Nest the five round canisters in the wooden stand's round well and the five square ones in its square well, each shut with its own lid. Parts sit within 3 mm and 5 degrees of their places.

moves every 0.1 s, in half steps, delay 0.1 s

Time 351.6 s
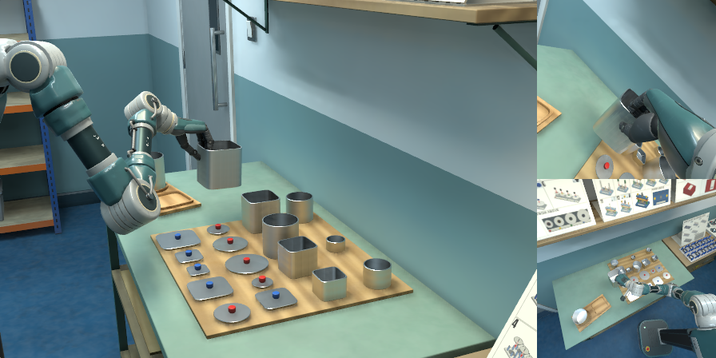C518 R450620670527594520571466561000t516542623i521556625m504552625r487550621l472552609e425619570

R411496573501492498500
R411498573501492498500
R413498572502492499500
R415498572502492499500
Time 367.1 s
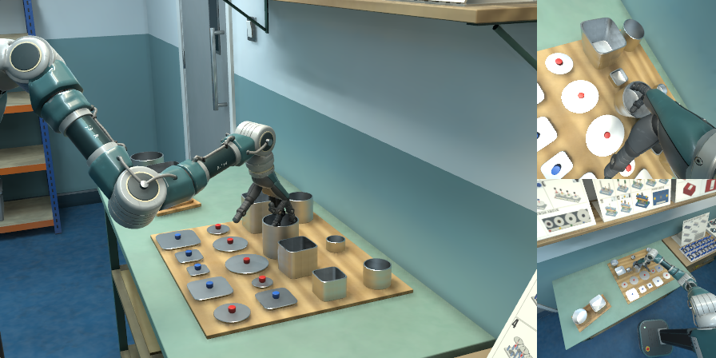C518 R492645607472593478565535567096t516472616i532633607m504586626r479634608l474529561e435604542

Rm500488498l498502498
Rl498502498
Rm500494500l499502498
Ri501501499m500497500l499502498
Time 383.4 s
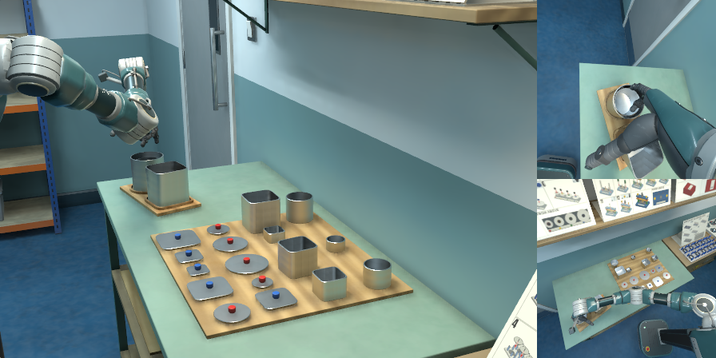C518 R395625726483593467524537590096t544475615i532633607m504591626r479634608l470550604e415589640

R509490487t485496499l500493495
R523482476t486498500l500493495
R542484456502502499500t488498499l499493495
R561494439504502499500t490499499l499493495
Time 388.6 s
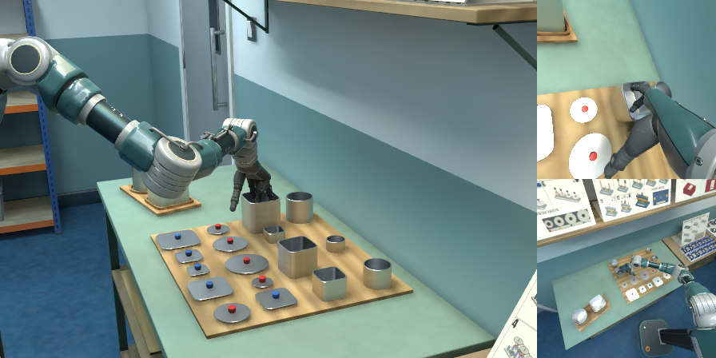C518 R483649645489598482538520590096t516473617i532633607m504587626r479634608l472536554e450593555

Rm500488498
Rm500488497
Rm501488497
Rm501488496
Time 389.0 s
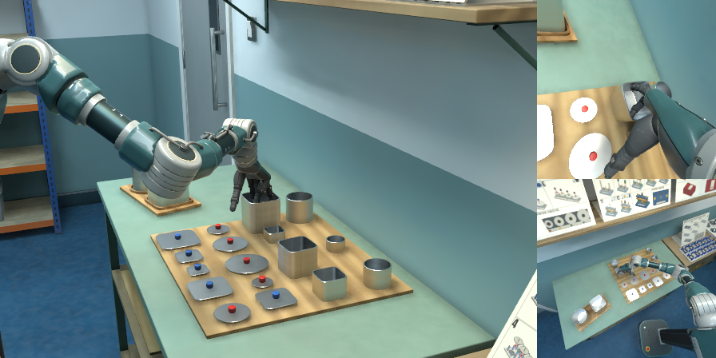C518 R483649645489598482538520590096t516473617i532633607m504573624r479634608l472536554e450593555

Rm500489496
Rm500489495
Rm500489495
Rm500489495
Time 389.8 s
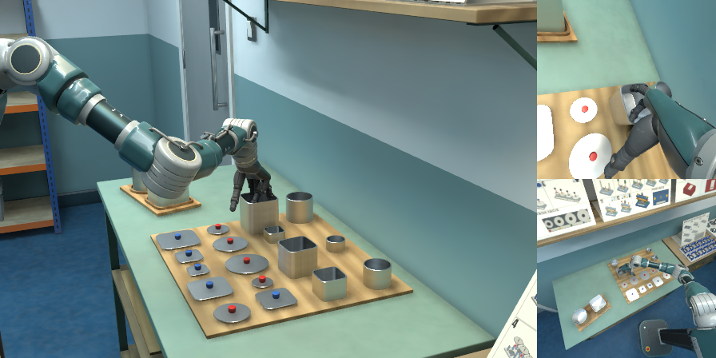C518 R483649645489598483538520590096t516473617i531630609m504561619r480632610l472536554e450593555

Ri502504497m500491496r499503497
Rm500492496
hold
hold
Ri502505496
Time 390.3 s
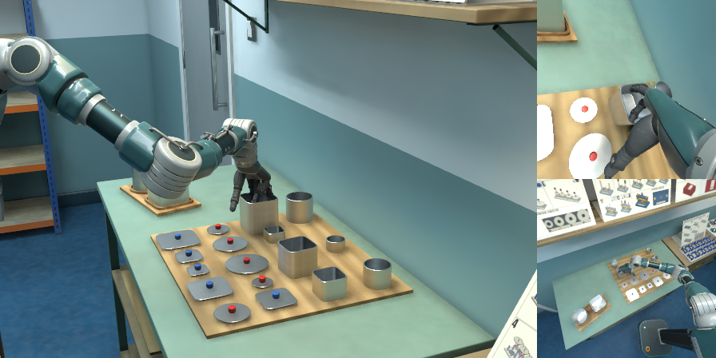C518 R483649645489598482538520590096t516473617i531630610m504560619r480632609l472536554e450593554

Rm501492497
Rm501493497
hold
hold
Rm500490494
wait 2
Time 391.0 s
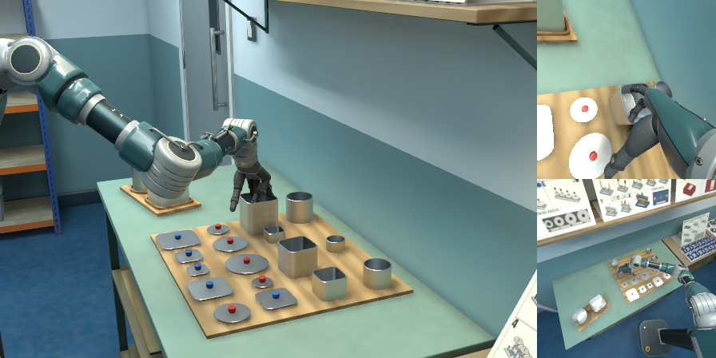C518 R483649645489598482538520590096t516473617i530630610m505560619r481632610l472536554e450593554

hold
Ri502505495m500491495
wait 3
Rm500492496
Rr498504497
hold
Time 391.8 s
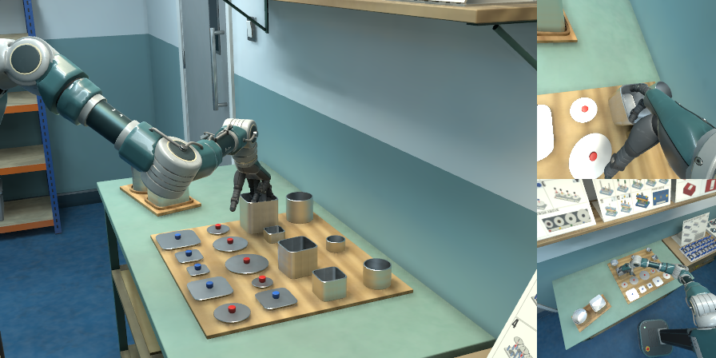C518 R483649645489598482538520590096t516473617i530630609m504560619r481632610l472536554e450593555

Ri502506495m501492496
R499496498
R498488499
R498478499
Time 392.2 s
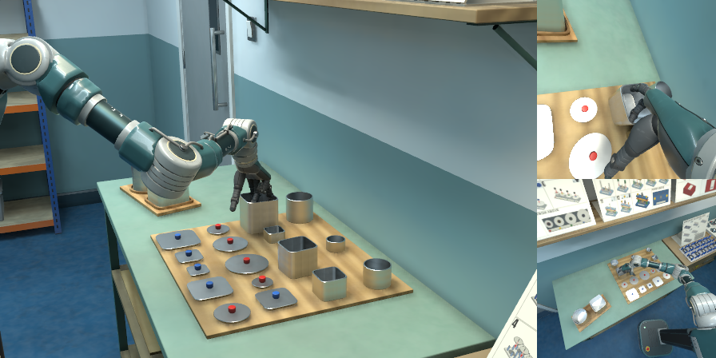C518 R483648645489598482538521590096t516473617i530630609m504560619r481632610l472536554e450593554

R498474501i503505496
R498476501
R498484499
hold
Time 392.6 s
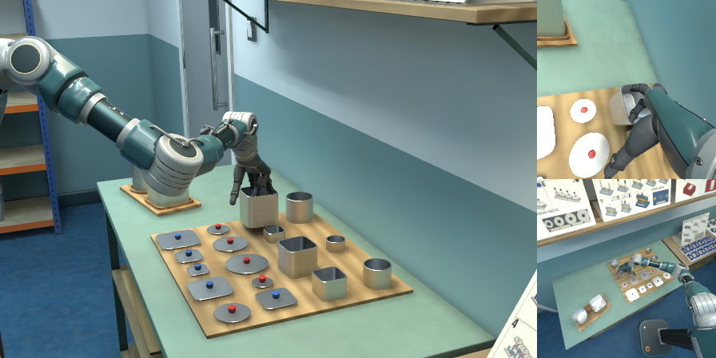C518 R483644645489598482538521590096t516473617i530630609m504560619r481632610l472536554e451592554

R498496499m500492497
hold
Rm500493497
hold
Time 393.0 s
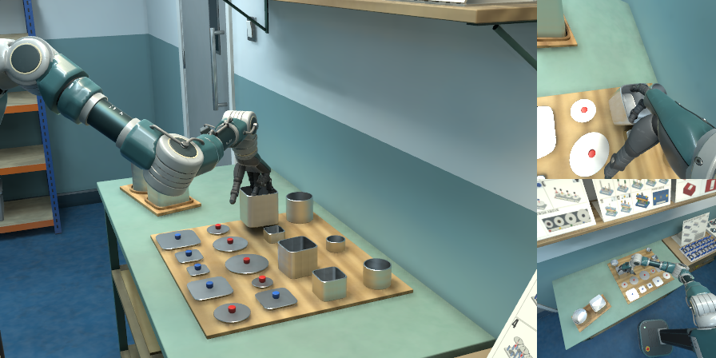C518 R483644645489598482538521590096t516473617i530630609m504560619r481632610l472536554e451592554

R498496499
R498484499502498499500
R496470499
R492452502500498500500i503506495
R486438508500498500500
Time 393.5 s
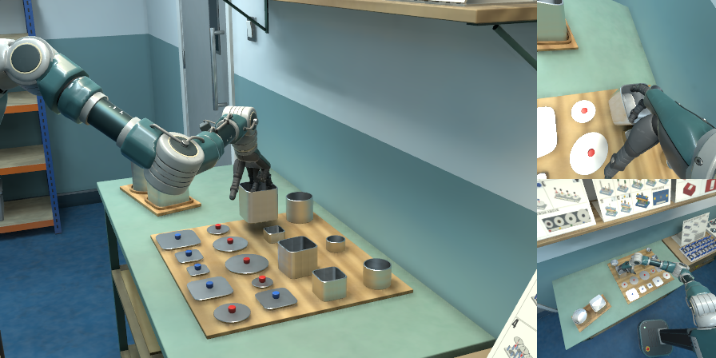C518 R483640645489598482537520590096t516473617i530630609m504560619r481632610l472536554e452591554

R470428520500496500500
R455426532500494500500r498503498
R439436545502492499500
R427454554502492499500
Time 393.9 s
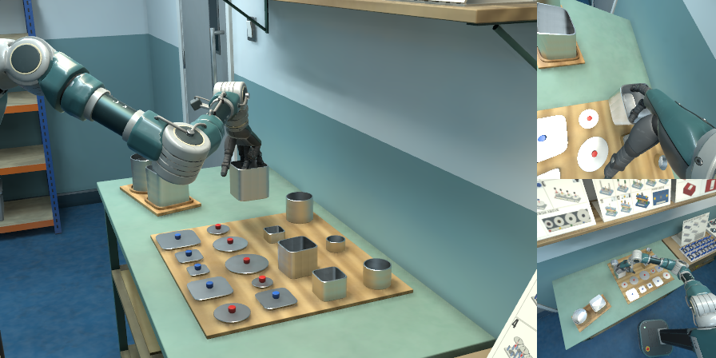C518 R476625651490598482534521592096t516473617i530630609m504560619r481632610l472536554e455587557

R418472558502492499500r498503497e524468543
R417480561502492499500e523466550
R417486561502492501500e517474558
R417486563502492501500e511480565
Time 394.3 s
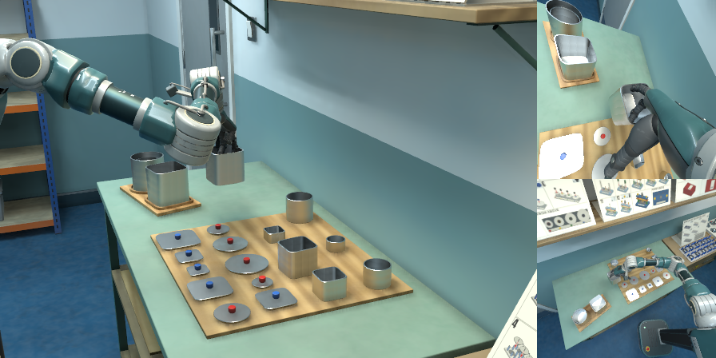C518 R459620663491598481529520594096t516473616i530630609m504560619r481632609l472536554e460580566

R415488561502492499500e502496570
R415488561502492499500e487522576
R413488562502492501500
R413488562502492501500
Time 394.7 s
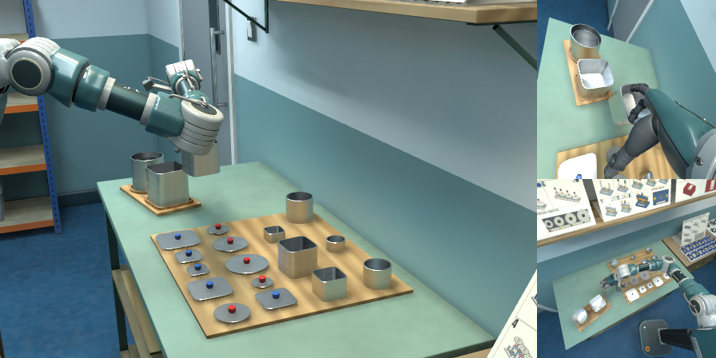C518 R441618677492598481523521595096t516473616i530630609m504560619r481632609l472536554e460580582

R415490561502492501500
R418492558502494501500
R428496550502494499500
R440500540
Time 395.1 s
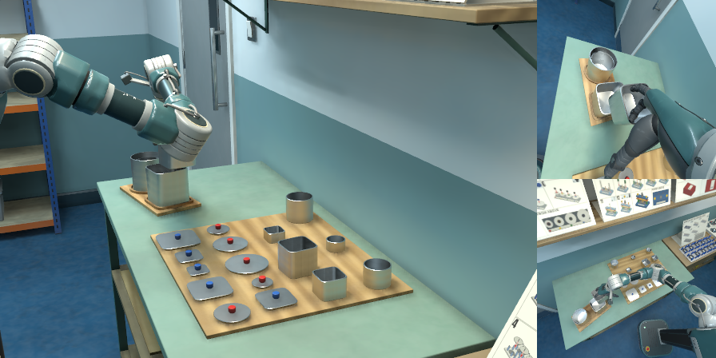C518 R424617690492598481518520596096t516473616i530630609m504560619r481632609l472536554e452588600

R459506527502498499500
R475508515
R489506505
R496502499
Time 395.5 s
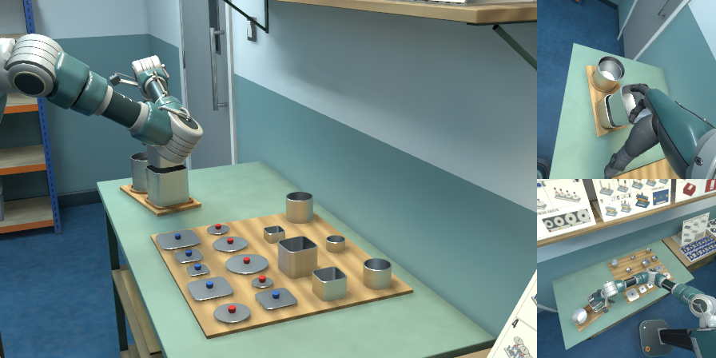C518 R416618696493598481516520597096t516473616i530630609m504560619r481632609l472536554e446592608

hold
Rr497502498
R498498499
Ri504505495
hold
R496508499502500499500r498503498
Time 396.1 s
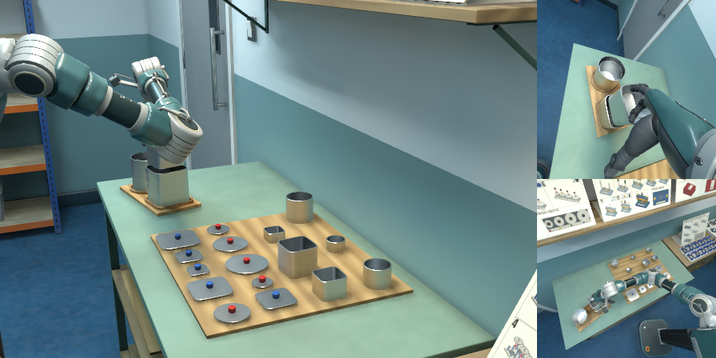C518 R416619696493598481516520597096t516473616i529630609m504560619r480632609l472536554e445592608

R496518499501500498500
R498532499501500498500i504505496
R498540499
R498546499m501493497
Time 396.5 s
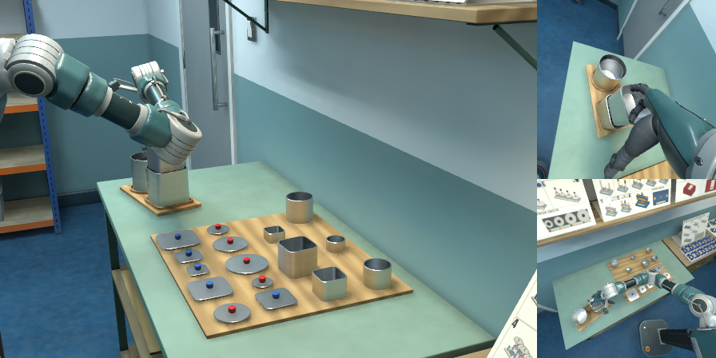C518 R416623696493598481517519597096t516473616i530630609m504560619r481632610l472536554e445593607

R498546499r497503497
R498546499m500494497
R498546499
R499546498
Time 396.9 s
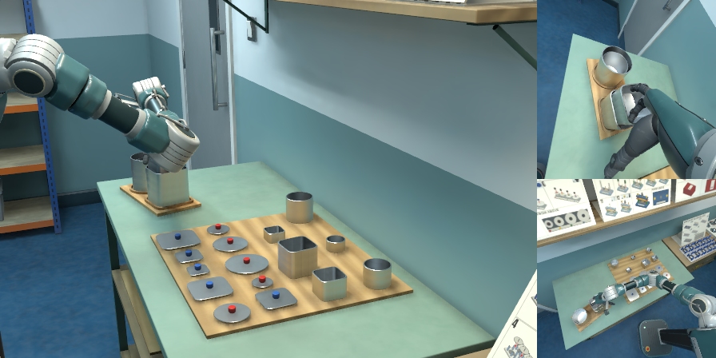C518 R416634696493598481517520597096t516473616i530630609m505560619r481632610l472536554e443597605

R498544499
R498542499m501493497
R498536499
R497526497
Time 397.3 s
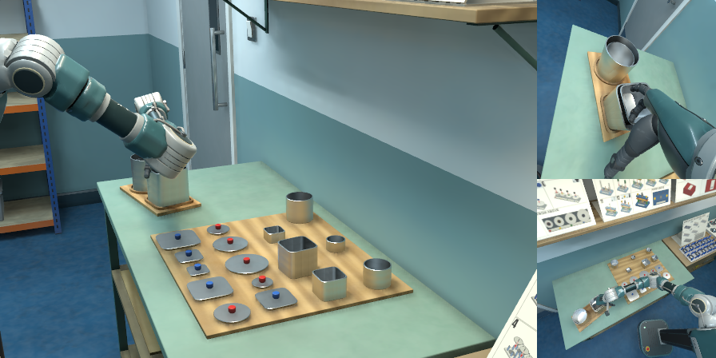C518 R416644696493598481517519597096t516473616i530630609m504560619r481632609l472536554e442600603

R498516499
hold
R499502498i504504497
hold
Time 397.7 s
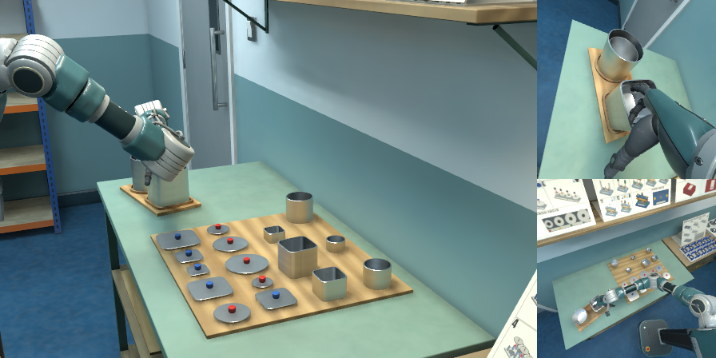C518 R416648696493598482517519597096t516473616i530631608m505560620r481632610l472536554e441601603

hold
Ri491496503m501506499r506489507
Rr507489507
Ri492496503m501506499r506490506
Rm500511504
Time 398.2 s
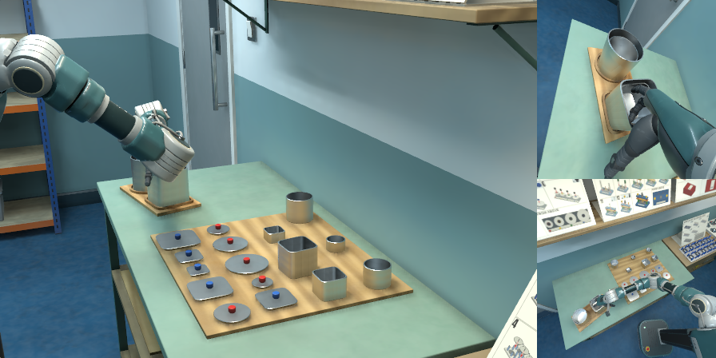C518 R416648696494598482517519597096t516473616i523628611m506564618r485624615l472536554e441601602

Rm499511504
Rm499511503
Rm499512502
Rm499512502
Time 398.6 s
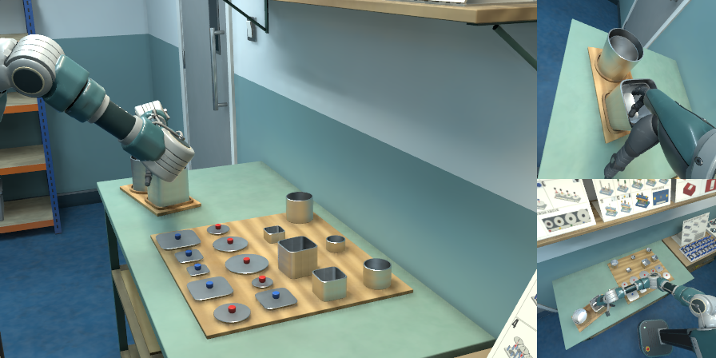C518 R416648696493598482517519597096t516473616i521627612m505576622r487621616l472536554e441601602

Rm499510502
Rm499507502
hold
hold
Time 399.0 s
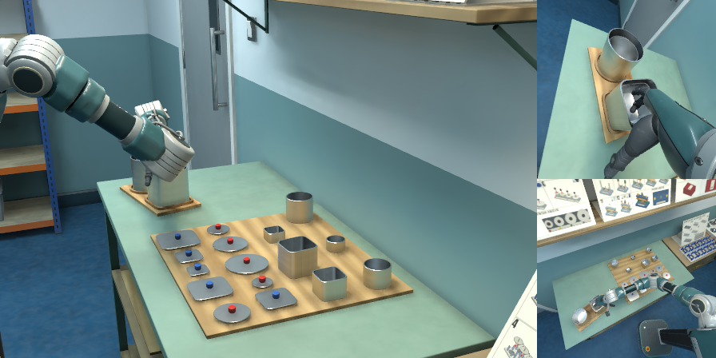C518 R416648696493598482517519597096t516473616i521627612m504590625r487621616l472536554e441601602

R498484499
R497468497
R498448499
R498438499
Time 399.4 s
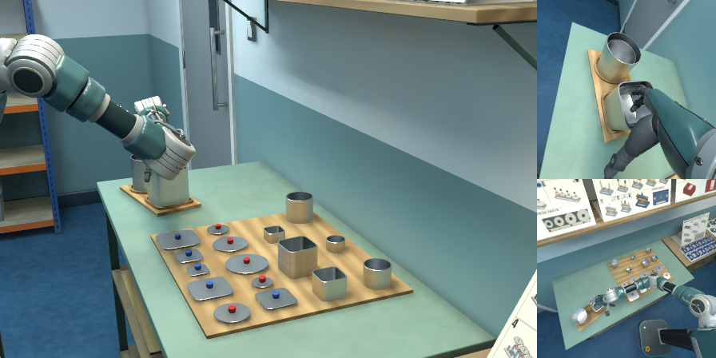C518 R416644696494598482517519597096t516473616i521627612m504591625r487621616l472536554e441600603

R500440500
R503452503
R516462514
R531470523
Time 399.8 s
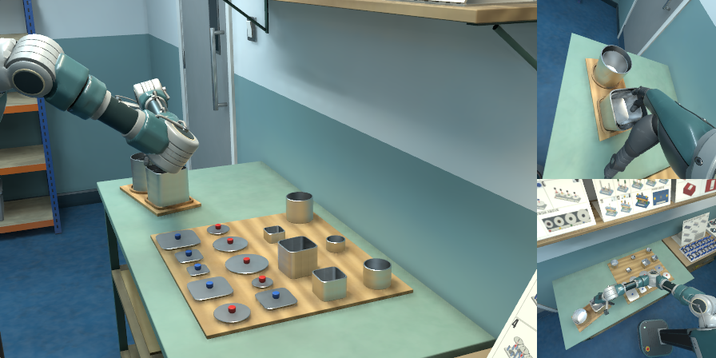C518 R417632697494598482517519597096t516473616i521627612m504591625r487621616l472536554e443597605

R531478525
R523486519
R511492510
R503496503
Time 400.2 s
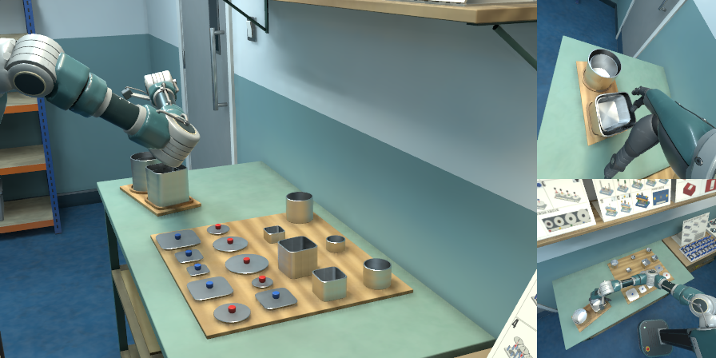C518 R424629702494598482517519597096t516473616i521627612m504591625r487621616l472536554e443594609

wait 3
Ri500499501
Rt500503502i500494505m500503500r500499501l499499501
Rt499508504i500491507m500508500r500496502l502494513
Rt499512505i500482510m500512500r500491504l504508541
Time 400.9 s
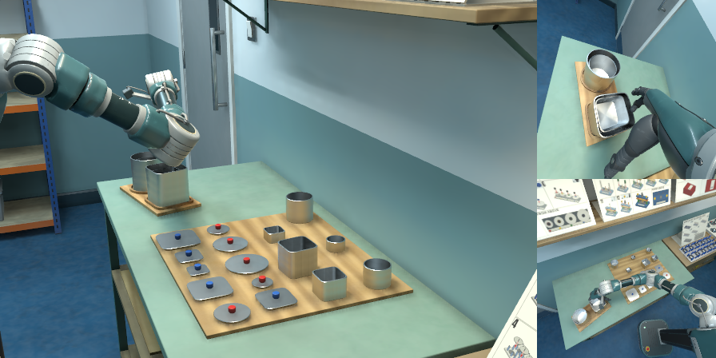C518 R424628703494598482517519597096t516474617i521625613m504591626r487621616l472536554e443594609

Rt499510504i500484508m500512500r500489504l502543552
Rm500508500r500490503l494571533
Rl492557510
hold
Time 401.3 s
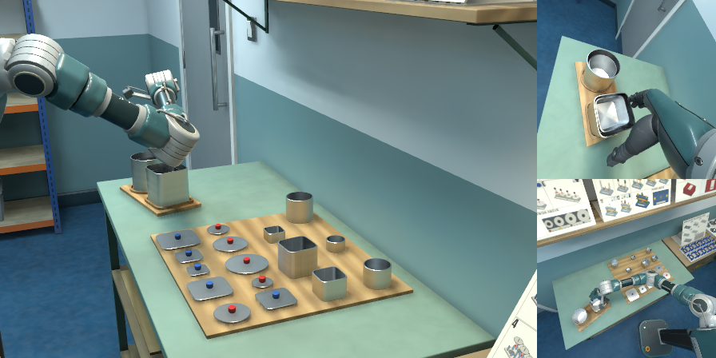C518 R424628703494598482517519597096t515487623i521607624m504605626r487609621l472571609e443594609

Rl500510496
Rm500490501r500492501l499490504
Rr499487503l497489505
Rr497487502l497489505
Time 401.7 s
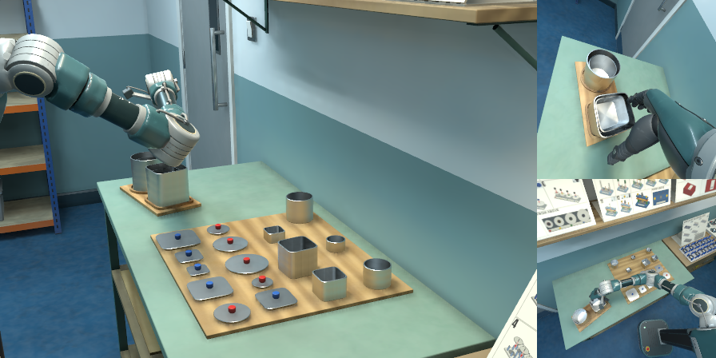C518 R424628703494598482517519597096t515488623i521606624m504604626r487605622l471600605e443594609

Rm500495499r496487501l498488503
Rr498487501l499488503
Rr500487500l499488502
Rr501487499l501488501
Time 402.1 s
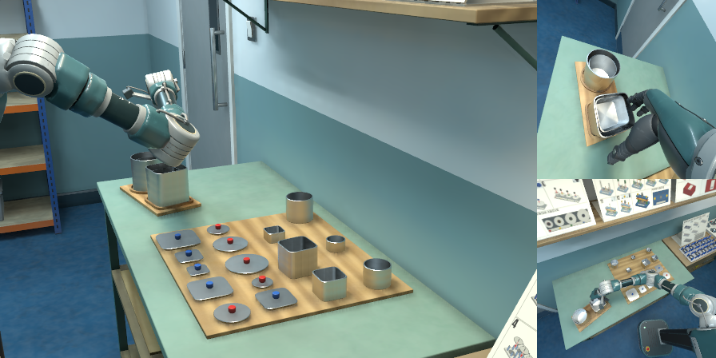C518 R424628703494598482517519597096t515488623i521606624m504594626r484588624l467582611e443594609

Rr501488499l502489501
Rr501488498l503489500
Rr502488497l504490499
Rr502488497l504490499
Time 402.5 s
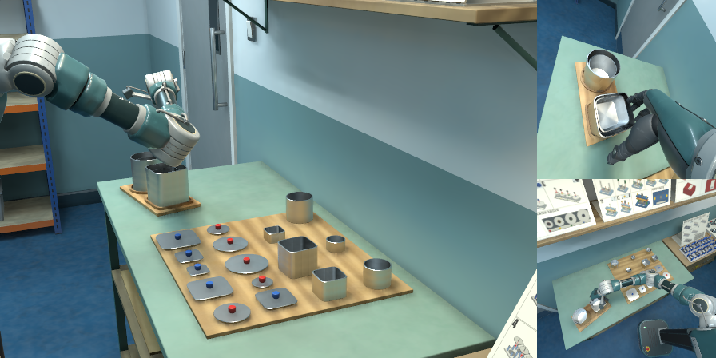C518 R424628703494598482517519597096t515488623i521606624m504593626r485572623l469568613e443594609

Rr502489496l504490498
Rr501489496l504490498
R506494492500502500500r501489495l504490497
R518486483500506500500r501490495l504491496
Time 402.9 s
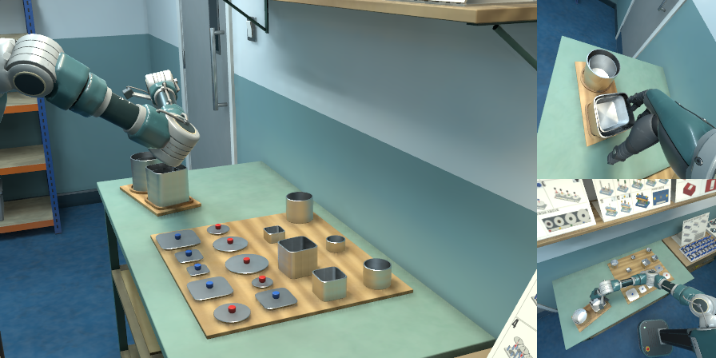C518 R424628703494598482517519597096t515488623i521606624m504593626r487557618l474555610e443594609

R539484465502512499500r502490494l504491496
R563494447502518499500r502490494l504491495
R580506434500526500500r501491493l504491495
R585514430501532502500r501491493l503492494
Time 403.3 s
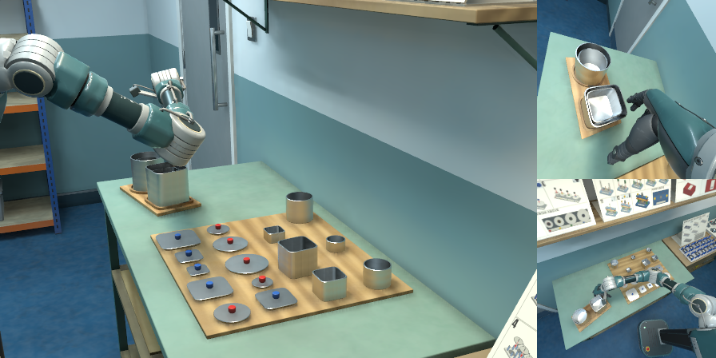C518 R432626696492598483525518595096t515488623i521606624m504593626r490544611l479543606e449591602

R587518430501534502500r500492492l503493495
R587518430500536500500r501492492l503495496
R583518431500538500500r501493492l503497496
R582518433502538499500r501493491
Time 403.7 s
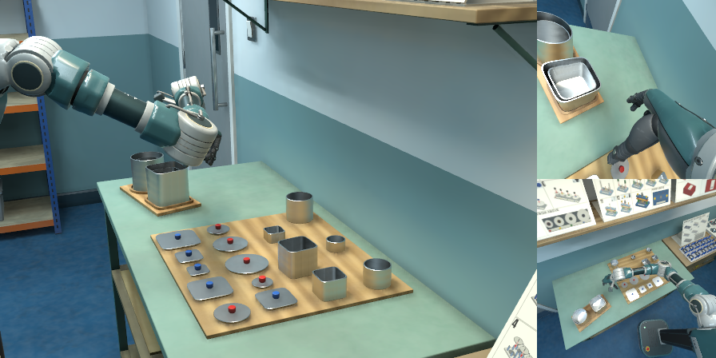C518 R451630681487598486548518586096t515488623i521606624m504593626r490534603l480533599e457586585

R580516434502538499500r501494491l503499497
R576516435500538500500r501494491l503499497
R575518437501538502500r501495491l503499497
R575518437500538500500r501496492l503499497
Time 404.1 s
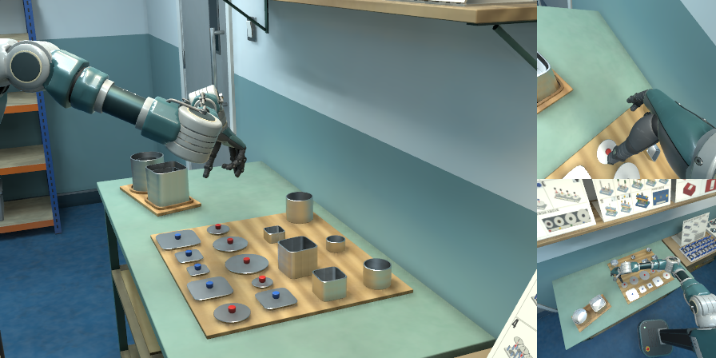C518 R469634668483598492570518569096t515488623i521606624m504593626r491526593l481530595e460581571

R576518435500538500500r500498494l503500497
R574516435500538500500r500499495l503500497
R576518435500538500500r500500496l503500497e492508469
R577516437500538500500r500500496l503500497
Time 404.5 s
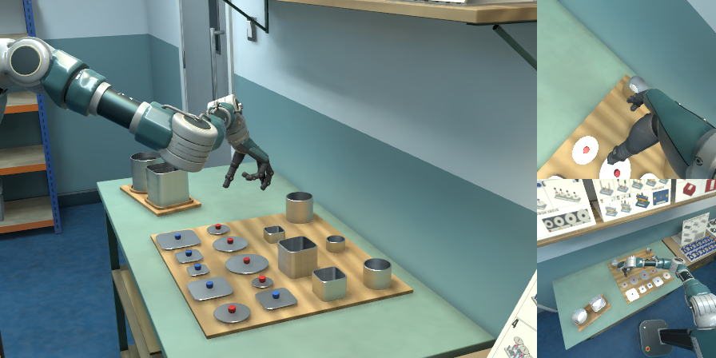C518 R485638655481598498586518547096t515488623i521606624m504593626r492523585l482528590e458583562

R578518434500538500500r500500496l503500497
R581518431502538499500r500500496l503500497
R583520429502538499500r500501496l503500497
R583520429500536500500r499501496l502500497
